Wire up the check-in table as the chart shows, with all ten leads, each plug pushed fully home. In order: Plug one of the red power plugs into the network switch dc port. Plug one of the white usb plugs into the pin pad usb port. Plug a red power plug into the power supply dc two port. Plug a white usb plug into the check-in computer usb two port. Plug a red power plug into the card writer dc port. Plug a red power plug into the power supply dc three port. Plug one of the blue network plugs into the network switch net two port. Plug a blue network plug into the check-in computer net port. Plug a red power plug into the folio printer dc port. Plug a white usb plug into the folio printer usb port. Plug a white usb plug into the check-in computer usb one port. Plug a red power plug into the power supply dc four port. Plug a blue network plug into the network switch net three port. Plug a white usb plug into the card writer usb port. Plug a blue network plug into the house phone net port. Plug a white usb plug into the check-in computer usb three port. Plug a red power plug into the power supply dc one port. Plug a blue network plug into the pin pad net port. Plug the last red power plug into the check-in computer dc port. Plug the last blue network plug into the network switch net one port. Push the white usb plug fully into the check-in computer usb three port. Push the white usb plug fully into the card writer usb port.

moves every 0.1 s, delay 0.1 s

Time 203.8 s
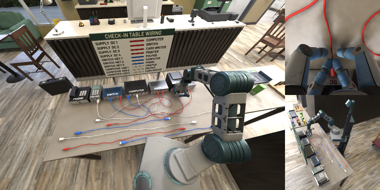C554 R582673377498599511419492559018t500473658i527500657m500510658r490500657e587568311 E516554

R496500517m500494497r506500497
hold
R496499516
R497498509m500499500r501500500
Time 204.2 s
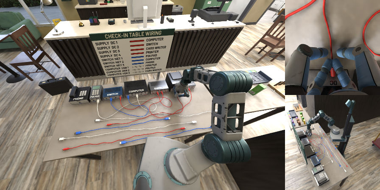C554 R582674377498599510419492559018t500473658i527500657m500510658r490500657e587568312 E516554

R498497503
R498498502
R499499503m500498498r503500499
Rm500496498
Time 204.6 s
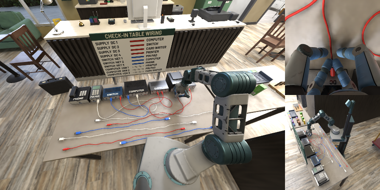C554 R583673376498599512419491559019t500473658i527500657m500511658r490500658e587567309 E516554

Rm500495497r505500498
Rt500502500i498500500m500513499r486500499
R499500503m500518499r481500499
R499500502m500520499r479500499
R500500497m500511500r487500500
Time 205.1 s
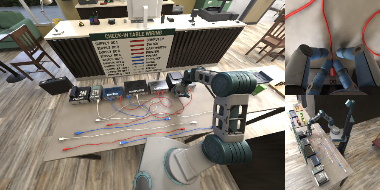C554 R582673376498599513419490558029t500475658i525500657m500522657r478500657e587567309 E516554

R501498495498500500500m500501500r499500500
R501497498487500498500m500497501r504500501
R500497501477500496500m500496501
R498498502481500497500
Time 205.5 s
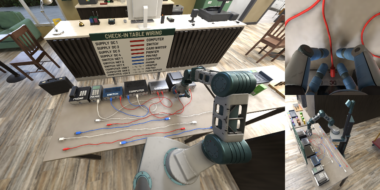C554 R583672375500600502419499559033t500475657i525500657m500527657r473500657e585569316 E516554

R499499500
hold
hold
hold
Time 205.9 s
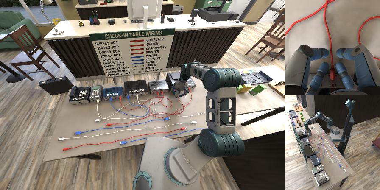C554 R583672375501599490419507559031t500475657i525500657m500525658r475500658e584571319 E516554

hold
Rm500494501r506500501
hold
Rm500494500r506500500
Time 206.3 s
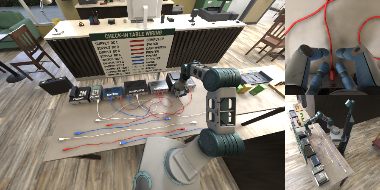C554 R583672375501599490419507559029t500475657i525500657m500523658r477500658e584571319 E516554

Rm500494500r506500500
Rm500494500r506500500
Rm500494500r506500500
Rm500493499r507500499
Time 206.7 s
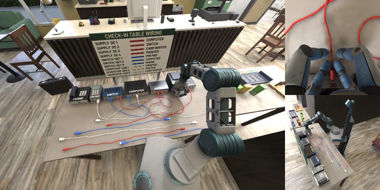C554 R583672375501599490419507559022t500475657i525500657m500516659r484500659e584571319 E516554

Rr506500499
R500500500
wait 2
R500501502501500500500
R499501504504500500500
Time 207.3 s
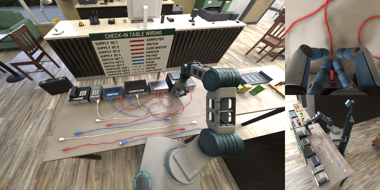C554 R583672375501600491419507559019t500475657i525500657m500512659r487500659e584571319 E516554

R499501505509500501500
R499500504513500502500m500496498
R499500505514500503500m500494497r506500497e508495478
R498500507514500503500m500492496r508500496e507496479
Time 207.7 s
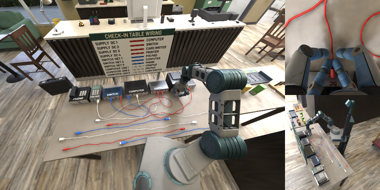C554 R582672376499600505419497559017t500475657i525500657m500511658r488500659e586569313 E516554

R498500508510500502500m500491495r510500495e503496490
R498500509m500490494r511500494e500498500
R498500509m500490494r512500494e500503502
Rm500490495r512500494e500502501
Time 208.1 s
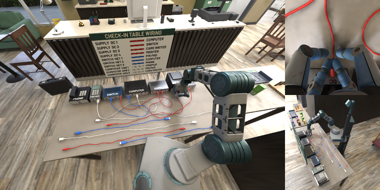C554 R582673377498599512419491559016t500475657i525500657m500510657r490500658e587568310 E516554

hold
R498499509
R499499508
R499499505
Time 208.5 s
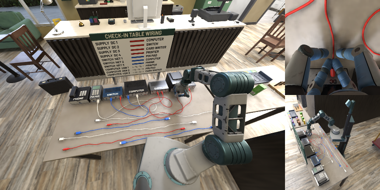C554 R582673377498599512419491559016t500475657i525500657m500510657r490500658e587568310 E516554

R500499501
hold
R499499502m500499500r501500500
Rr501500499
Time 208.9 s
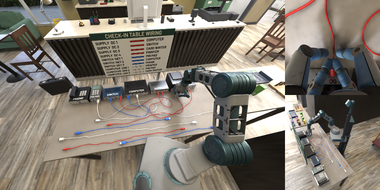C554 R582673376498599513419491558017t500475657i525500657m500511658r489500658e587567309 E516554

Rm500498499r502500499
Rt500499500i501500500m500512499r487500499
Rt500497500i503500500m500522498r479500498
R500499502m500524498r477500498
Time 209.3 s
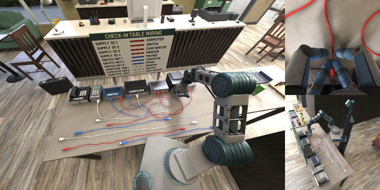C554 R582673377498599513419490558031t500473657i526500657m500524657r476500657e587567308 E516554

Rm500516499r486500499
Rm500502501r498500501
R500500499m500496501r503500501
R500500498m500495501r504500501
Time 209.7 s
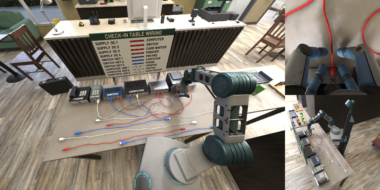C554 R582673376498599513419490558039t500472658i528500657m500530657r470500657e587567308 E516554

R500499497
R501496496
R502490493r501500500
R504485489
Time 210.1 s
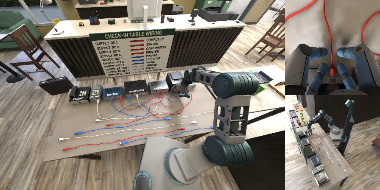C554 R583670374498599514419490558037t500472658i528500657m500528657r472500657e588565306 E516554

R512485483500503500500
R521488477499507500500
R529492475498516500500
R533496475497524500500
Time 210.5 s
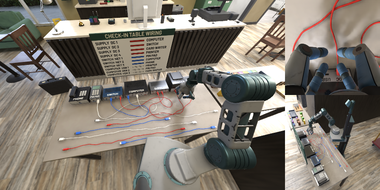C554 R591666366499599513427491568037t500472658i528500657m500528657r472500657e591561297 E516554

R535498477497528500500
R536499479497529500500
R536499480497529501500
R536500480498529501500
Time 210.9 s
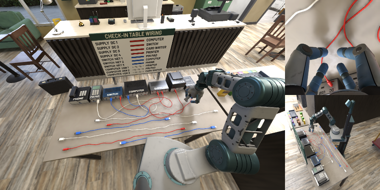C554 R608665355503600508466494594037t500472658i528500657m500528657r472500657e596559292 E516554

R536500480498529501500e514502489
R537499481498529501500
R537500482498529501500
R537500482498529502500
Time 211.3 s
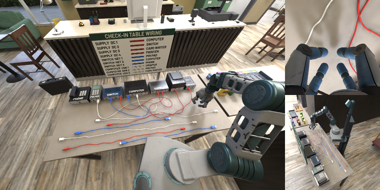C554 R623665347504600503509496600037t500472658i528500657m500528657r472500657e602559288 E516554

R537500482498529502500
R538499481498529502500
R537500483499527502500
R535500484499525502500
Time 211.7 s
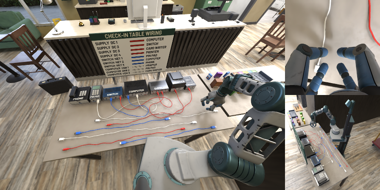C554 R637665340502600501545499590037t500472658i528500657m500528657r472500657e609560285 E516554

R528500487500521502500
R520500491500515501500
R511500495500508500500
hold
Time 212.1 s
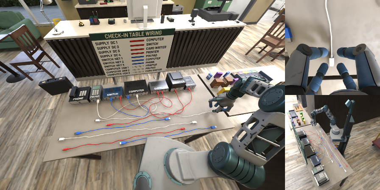C554 R646665336499600500564500577037t500472658i528500657m500528657r472500657e614561284 E516554

hold
hold
R503509500500499499500
R505519500
R505522499500499499500
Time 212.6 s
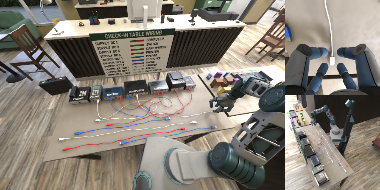C554 R648669336500600500564500577037t500472658i528500657m500528657r472500657e615563285 E516554

R504518500500499499500
R502514500500499499500
R500511500e502507501
R499506500
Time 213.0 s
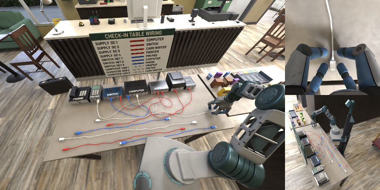C554 R649675335501600500563499578037t500472658i528500657m500528657r472500657e617566287 E516554

hold
hold
R500500500m500494501r506500501
hold
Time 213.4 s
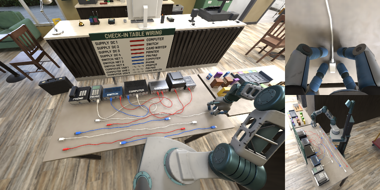C554 R648675335502600500563499578037t500472658i528500657m500528657r472500657e617566287 E516554

Rm500494501r506500501
Rm500493499r507500499
Rm500492499r509500498
Rm500492499r509500498
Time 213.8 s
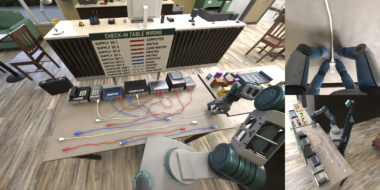C554 R649675335502600500563499578031t500472658i528500657m500522659r479500659e617566287 E516554

Rm500491498r510500497
Rm500489496r512500496
Rm500487494r513500494
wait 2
R500496500
R500491500
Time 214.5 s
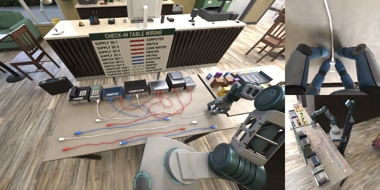C554 R649675335502600500563499578030t500472658i528500657m500521659r479500659e617566287 E516554

R500486500
R499482501500498500500
R497477501500493499500
R495473502500487498500
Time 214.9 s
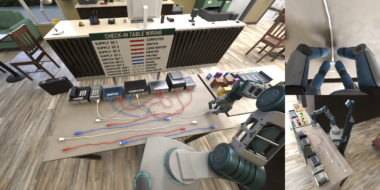C554 R648669336502600500561499579030t500472658i528500657m500521659r479500659e614562284 E516554

R492469503500483498500
R488467505501480498500
R479470510501478497500
R470475514501476497500
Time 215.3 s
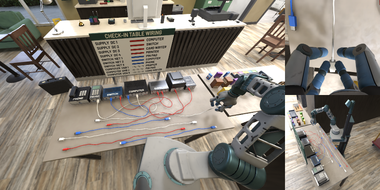C554 R644655337505600502538496592030t500472658i528500657m500521659r479500659e608557279 E516554

R462485519501474497500
R459494522502473497500
R457500523502473498500
R457504523502473498500
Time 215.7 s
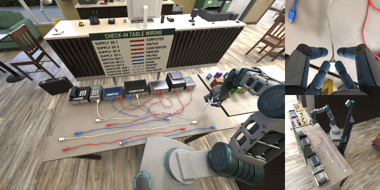C554 R626650347508599508495492600030t500472658i528500657m500521659r479500659e601554280 E516554

R458508523503472499500
R458511523503472499500
R460515523504472499500e491506513
R462520523504473499500e492509515
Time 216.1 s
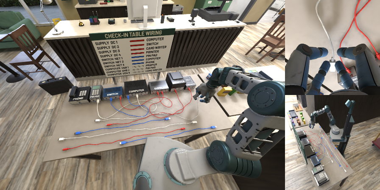C554 R610654356506599514460490591030t500472658i528500657m500521659r479500659e596555285 E516554

R466525520504473500500
R470529519504474500500
R478528519503477500500
R486525519503481500500
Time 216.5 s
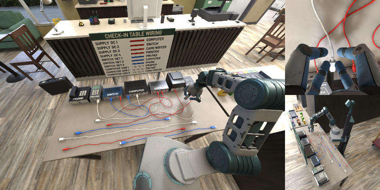C554 R596665365500598520428486568030t500472658i528500657m500521659r479500659e593560294 E516554

R493518520502489501500
R496512521501496501500
R497507519
R498505514
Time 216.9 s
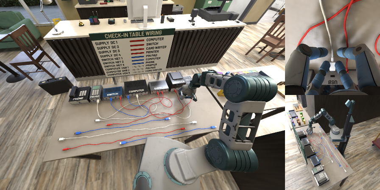C554 R593672374496598521419484557030t500472658i528500657m500521659r479500659e593565303 E516554

R500502507
hold
hold
R500499500
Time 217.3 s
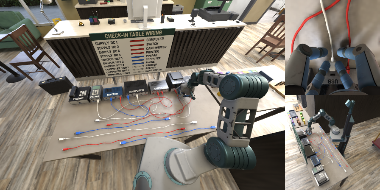C554 R592673376496598522419484557030t500472658i528500657m500521659r479500659e593566304 E516554

hold
hold
R499500504501500500500
R498500508
R498500509501500500500
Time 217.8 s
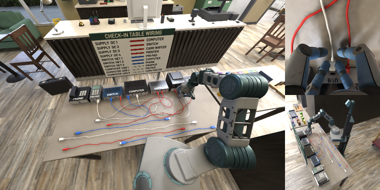C554 R592673378496597523419484557030t500472658i528500657m500521659r479500659e593566305 E516554

R499500506
R499500504
R499500504
R499498504
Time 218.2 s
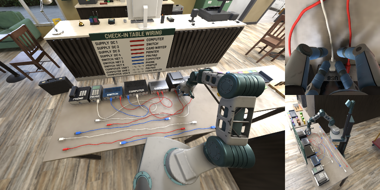C554 R592673380496597523419484557030t500472658i528500657m500521659r480500659e592567307 E516554

R500496504
R500496504m500496498r503500498
R499496505m500494497r505500497
Rm500493496r507500496
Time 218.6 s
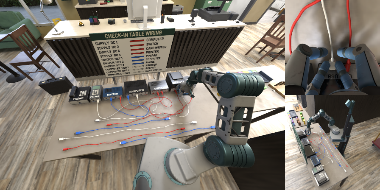C554 R592671381496597523419484557030t500472658i528500657m500521659r478500659e592567307 E516554

Rm500491496r510500495
Rm500489495r512500494
Rm500487494r513500494
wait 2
R499498503
hold
R499498504
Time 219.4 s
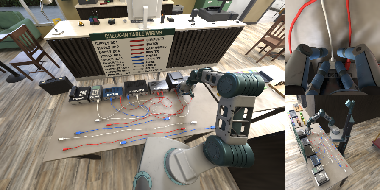C554 R592671381496597523420483557030t500472658i528500657m500521659r479500658e592567307 E516554

hold
Rm500496499r504500499
Rm500493497r506500498
Rm500491496r509500497
R499499503m500492497r508500497
R500499501503500500500m500497499r503500499
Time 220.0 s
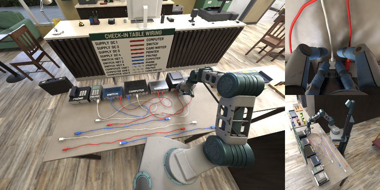C554 R592671381496597523419483557030t500472658i528500657m500521659r479500659e592567307 E516554

R500500498504500500500t500499500i501500500m500501500r499500500
R500500497503500500500t500501500i499500500m500502500r498500500
R500500498i498500500
R501500496497500500500
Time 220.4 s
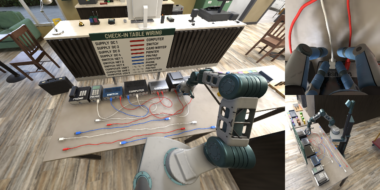C554 R592671380496596527419481556032t500472658i528500657m500523659r477500659e593566305 E516554

R501501494492500499500t500501500
R501502493484500498500r501500499
R501503494477500496500
R501503498477500496500m500499499r502500499
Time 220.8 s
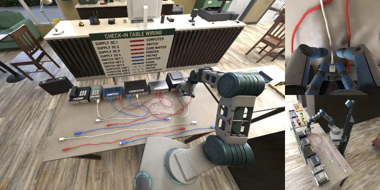C554 R592672378498599511419492558032t500474657i526500657m500524659r476500659e591568312 E516554

R500503501482500497500m500500499r500500499
R500502501490500498500m500505499r495500499
Rm500504499r496500499
Rr496500500
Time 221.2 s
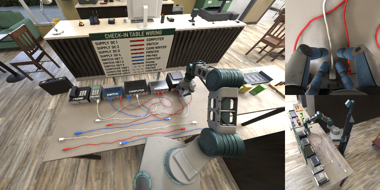C554 R592673377502599490419507558032t500474657i526500657m500525658r476500658e588573320 E516554

Rm500502500r497500500
R499500502500500500500m500502500r497500500
R500500502m500503501r497500501
R500501502r497500501
R501502502r496500501
hold
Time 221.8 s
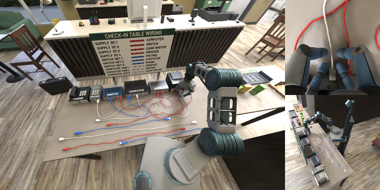C554 R593673377502599490419507558035t500474657i526500657m500527658r473500658e589573321 E516554

R500501502m500502500
hold
Rm500494501r506500501
hold
hold
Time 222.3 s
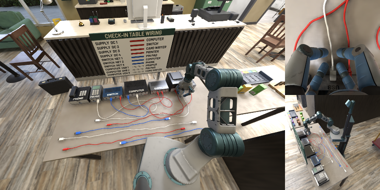C554 R593673377502600490419507558032t500474657i526500657m500524659r476500659e588573321 E516554

hold
hold
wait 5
R500498501
R499496502
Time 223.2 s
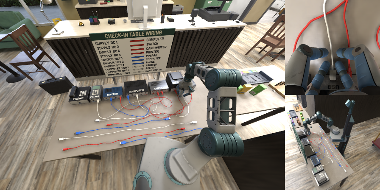C554 R593673377502599490419507558029t500474657i526500657m500522659r479500659e588573321 E516554

R499496503503500500500e502501493
R499497503507500501500r501500500e504495487
R499497503512500502500m500499500r501500500
R499499504514500502500m500498500r502500500
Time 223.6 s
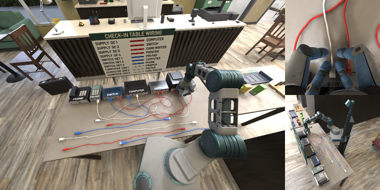C554 R592672378501600496419503559028t500474657i526500657m500521659r480500659e590571317 E516554

R499499505513500502500m500497500
R498499507511500502500m500498500r501500501
R497499509
R497499510503499501500
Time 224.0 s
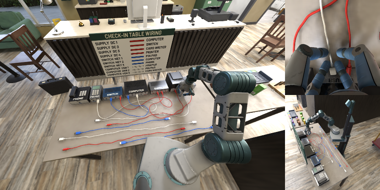C554 R592672379499599512420492559027t500474657i526500657m500520659r480500659e591569311 E516554

R497500509
R497501508
R497501508
R498501508
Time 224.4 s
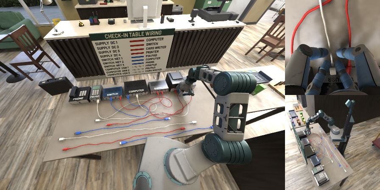C554 R592673380498599512420491559028t500474657i526500657m500520660r482500659e591569312 E516554

R499500502m500497499r499500501
R500498497
R500498497
R500500498
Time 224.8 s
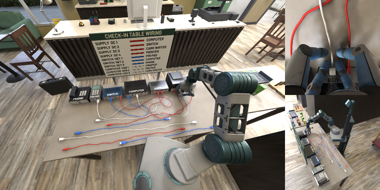C554 R592673379498599513419491558028t500474657i526500657m500521660r480500660e592568310 E516554

Rr502500500
Rm500498500r504500499
R501500500m500499501r503500500
Rm500500501r500500499
